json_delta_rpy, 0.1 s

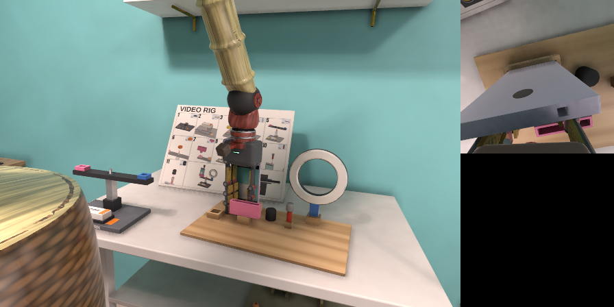R 587 -208 831, 0 0 -100, -31 -95 0, 40. Camera -148 -388 1142, 94 27 -22, 28 -96 3

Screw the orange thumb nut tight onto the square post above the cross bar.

{"arm": {"grip": 0.13}}
